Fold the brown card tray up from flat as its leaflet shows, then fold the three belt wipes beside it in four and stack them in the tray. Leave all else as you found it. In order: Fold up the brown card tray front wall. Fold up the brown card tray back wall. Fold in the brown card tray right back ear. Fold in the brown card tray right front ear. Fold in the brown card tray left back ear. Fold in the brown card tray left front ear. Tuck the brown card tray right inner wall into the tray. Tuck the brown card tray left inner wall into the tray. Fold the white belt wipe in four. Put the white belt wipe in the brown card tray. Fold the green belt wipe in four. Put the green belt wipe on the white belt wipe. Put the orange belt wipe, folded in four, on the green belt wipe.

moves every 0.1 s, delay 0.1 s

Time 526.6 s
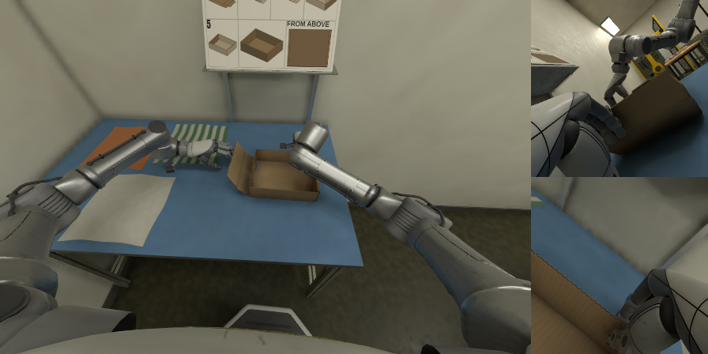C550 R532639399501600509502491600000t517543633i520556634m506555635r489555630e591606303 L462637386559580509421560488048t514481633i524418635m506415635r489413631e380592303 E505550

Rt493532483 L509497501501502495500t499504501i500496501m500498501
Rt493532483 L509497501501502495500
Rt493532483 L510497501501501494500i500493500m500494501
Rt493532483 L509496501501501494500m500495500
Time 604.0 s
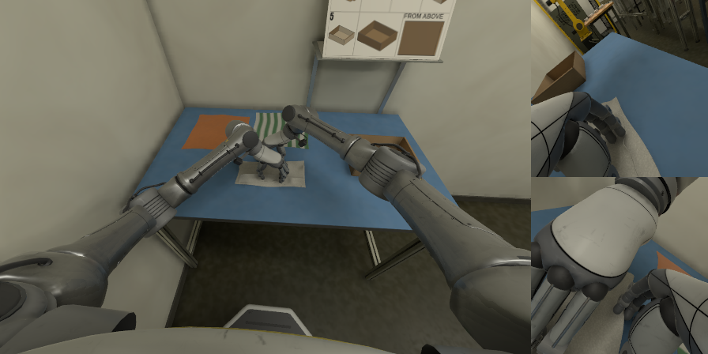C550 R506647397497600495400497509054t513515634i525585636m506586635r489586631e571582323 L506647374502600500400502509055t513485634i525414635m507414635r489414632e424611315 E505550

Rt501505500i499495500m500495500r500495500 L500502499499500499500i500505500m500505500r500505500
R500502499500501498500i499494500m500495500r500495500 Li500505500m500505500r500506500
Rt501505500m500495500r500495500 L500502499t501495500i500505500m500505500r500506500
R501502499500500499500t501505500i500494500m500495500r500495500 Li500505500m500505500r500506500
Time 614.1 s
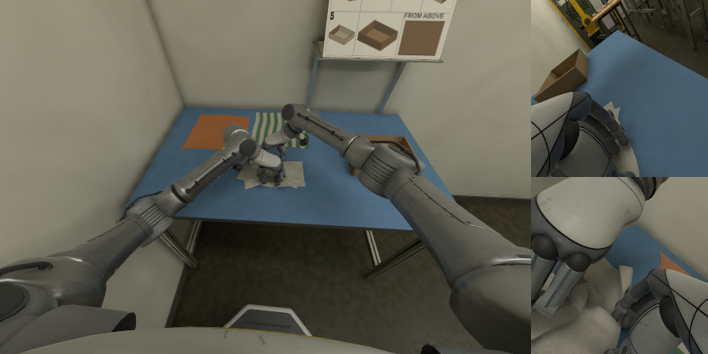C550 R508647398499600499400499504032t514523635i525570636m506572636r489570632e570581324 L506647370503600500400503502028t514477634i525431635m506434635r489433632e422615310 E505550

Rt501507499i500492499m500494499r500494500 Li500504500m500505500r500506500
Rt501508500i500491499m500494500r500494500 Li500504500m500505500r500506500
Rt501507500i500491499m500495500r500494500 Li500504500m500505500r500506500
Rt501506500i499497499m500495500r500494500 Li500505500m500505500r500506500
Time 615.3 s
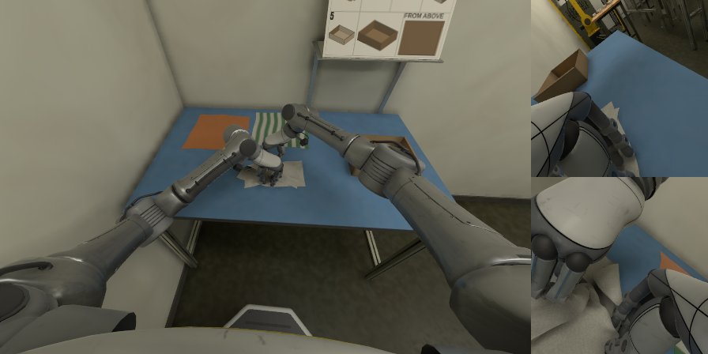C550 R508647398499600499400499504008t516533635i525561635m506553636r489552632e570581324 L506647370503600500400503501009t514475634i524449634m506450635r489448632e422615310 E505550

Rt505538484i497481492m499492495 Lt504464485i496517492m499509495
Rt505536481i497480490m499491495 Lt503471487i496516492m499506496
Rt504533483r500499500 Lt503471487i496517491
Rt504533483 Lt503471486i495518490
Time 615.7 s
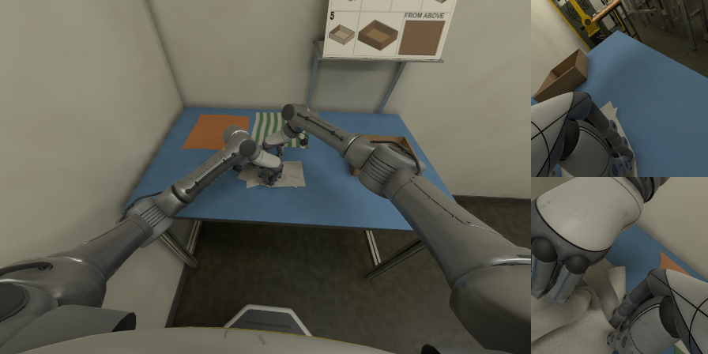C550 R508647398499600498400499504000t518544632i523558635m504550633r489552632e570581323 L506648369503600500400503502000t517459631i524452634m505455632r489448632e422615310 E505550

Rt504532483i499479490 L501500499t503472486
Rt504532483 Lt503472486
Rt504532483 L502500499t503472486
Rt504531484i496478490 Lt503472486
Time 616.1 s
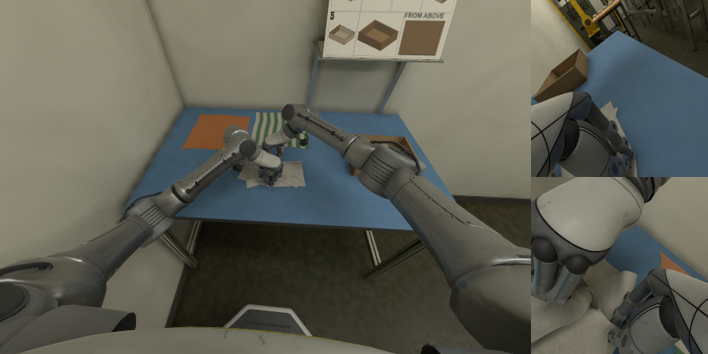C550 R508647398499600499400499504000t518546632i525559635m505545630r489551631e570581323 L506648369503600500400503502000t517458631i524451634m505455632r489449632e422615310 E505550

Rt503530484 Lt503472486
Rt503530483m501497499 L501500499t503472486
Rt503530483i495477489 L502500499t503472486
Rt504531483m500496499 Lt503472486
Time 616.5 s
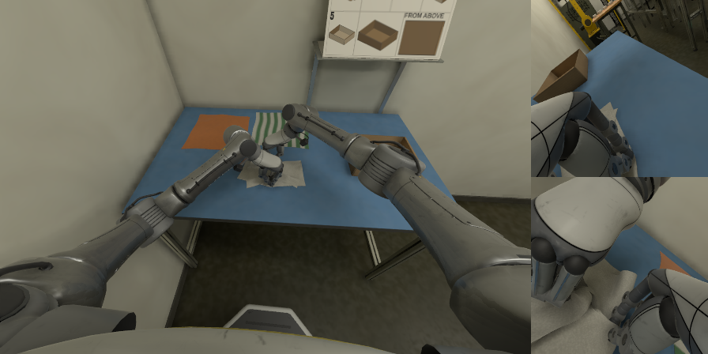C550 R508647398499600499400499504000t518547632i525560636m506545630r489551632e570581323 L507648369503600500400503502000t517458631i524451634m505455632r489449632e422615310 E505550

Rt504531483i495476489 Lt503472486
Rt504531483 L501500499t503472486
Rt504531483i494476489m499497498 L502500499t503472486
Rt504531483 Lt503472487
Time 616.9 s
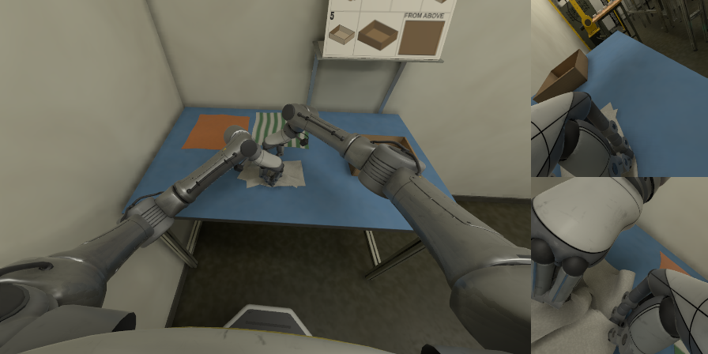C550 R508647398499600499400499504000t518547632i525560636m506544631r489551632e570581323 L507648369503600500400503502000t517458631i524451634m505455632r489449632e422615310 E505550

Rt504532483 Lt503472487
Rt504532483i494476489 Lt503472486
Rt504532483 Lt503472486
Rt504532483i494475489 Lt503472486
Rt504532482 Lt503472486
Rt504532482i494475488 Lt503472486
Rt504532482 Lt503472486
Rt504533482 Lt503472486
Rt504532482 Lt503472486
R500499498t504532482 L500499499t503472486
Rt504532482 Lt503472486
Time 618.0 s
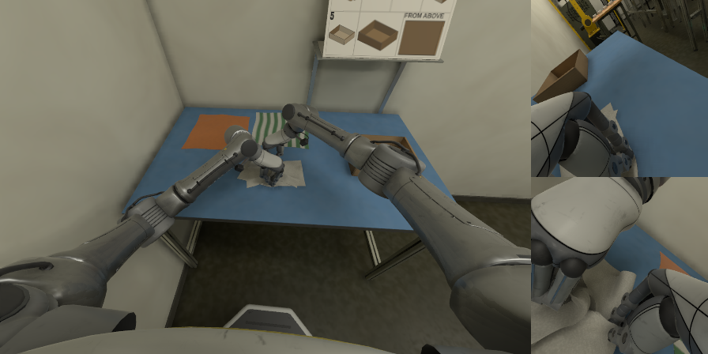C550 R508647398499600498400499504000t518547632i526559636m506544631r489551632e570581323 L507648369503600500400503502000t517458631i524451634m505455632r489449632e422615310 E505550

Rt504532482 Lt503472486
Rt504532482 Lt503472486
Rt504532482 Lt503472486
Rt504532482 Lt503472486
Rt504532482 Lt502473487
R501498499t504532482 L500498499t501482493i497509496m501496501r500494501
R501496499500501500500t504532482 L500497499500501500500t496509502i502482504m501475506r500474504
R500494498t504532482 L499495498500501501500t494534503i502458503m501453505r499457500
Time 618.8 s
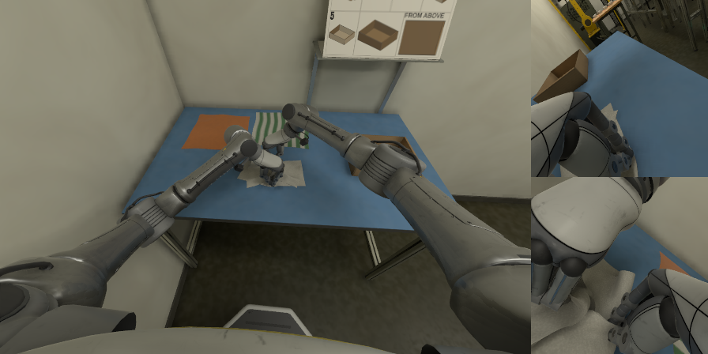C550 R508646398499600498400499505000t518547632i526559636m506544631r489551632e571581323 L507647369503600500400503502000t518457632i524446636m505447634r489439634e422615310 E505550

R500492498500501499500t504532482 L498493498500501501500t493539502i502458501m501457503r500466499
R500491498500502499500t504532482 L498492498500502501500t495529500i499469497m501476498r500483497
R500491498t504532482 L498492498m501489498r501491498
R500492498500501500500t504532482 L499492498501501501500
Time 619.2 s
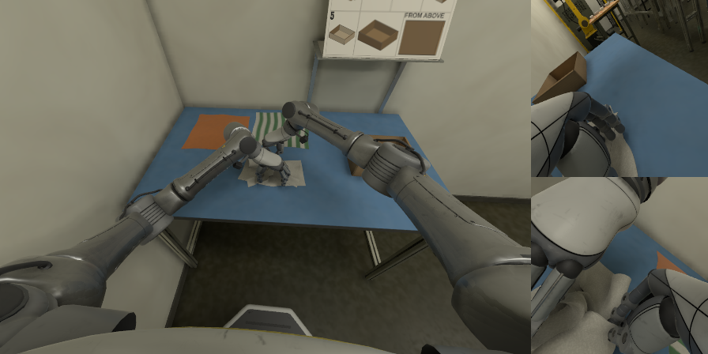C550 R508643398500600498400500507000t518547632i526559636m506544631r489551632e573580323 L506645368502600499400502504076t511495634i525403636m507405636r488405632e421613311 E505550

R501492499t504532482 L499492498501501501500
R501492499t504532482 L499492498r500499500
R500491499t504532482 L499492498500501500500
R500491498500501500500t504532482 L500492498
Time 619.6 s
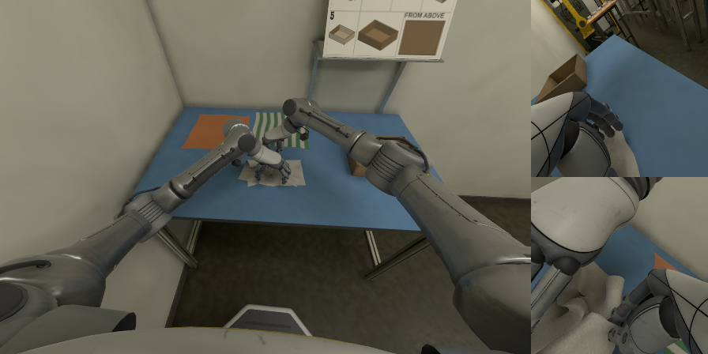C550 R508640398500600498400500507000t518547632i526559636m506544631r489551632e574578324 L505641368501600500400501506079t511497634i525401635m507402636r489401631e421612312 E505550

R501492498t504532482 L500492498500501501500
R501492498t504532482 L500492498
R500491498t504532482 L500492498500501500500
R500491498t504532482m499496498 L500492498500501500500
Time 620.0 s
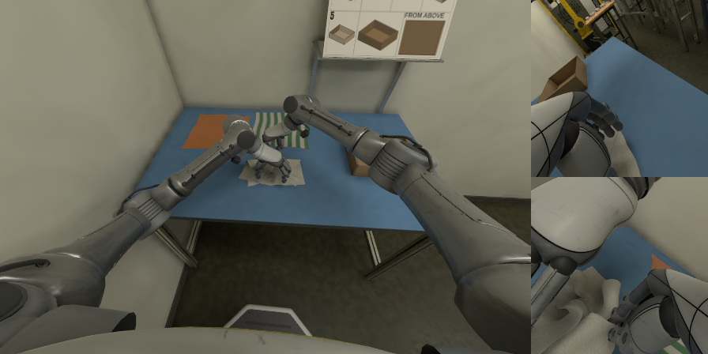C550 R508637398500600498400500508000t518547632i526559636m506544631r489551632e575577324 L505638368501600500400501507079t511497634i525401635m507402636r489401631e420611313 E505550

R500492499t504532482 L499492498
R500492499t504532482 L499492498500501501500
R500491499500501500500t504532482 L500492498
R501492498t504532482 L500494498
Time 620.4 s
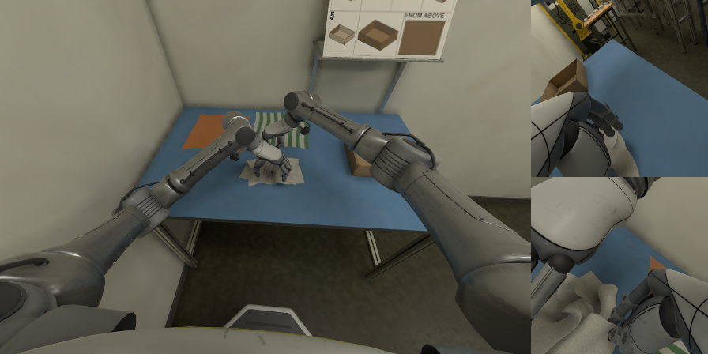C550 R508634398500600498400500508000t518547632i526559636m506543631r489551632e576576324 L505635367500600501400500508079t511497634i525401635m507402636r489401631e420609314 E505550

R501495498t504532482 L500496498
R500497499t504532482 L500497498500501500500
Rt504532482
Rt504532482
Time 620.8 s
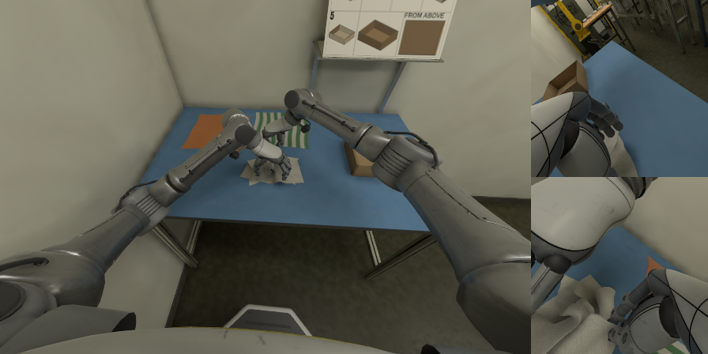C550 R508633398500600498400500509000t518547632i526559636m506543631r489551632e576576324 L505634367500600501400500509079t511497634i525401635m507402636r489401631e420609315 E505550

Rt504532482
Rt504532482
Rt504532482
R501499498t504532482
Rt504532482
Rt504532482
Rt504532482
Rt504532482
Rt504532482
Rt504532482 L501500500t500497500i500504500m500503499r500502500
Rt504532482 L502502501500499500500t501495500i500506500m500505499r500505500
